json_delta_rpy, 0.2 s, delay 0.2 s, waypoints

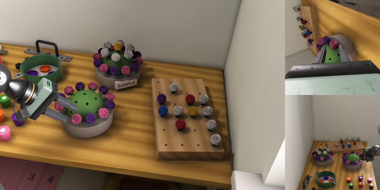R 444 -20 107, 31 -67 -67, -27 62 -74, 38. Camera -218 -307 736, 78 9 -62, 14 -99 4

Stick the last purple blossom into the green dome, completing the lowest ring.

{"arm": {"position": {"x": 32.1, "y": -36.4, "z": 38.0}, "rotation": {"roll": 2.0, "pitch": 12.2, "yaw": 2.6}}}
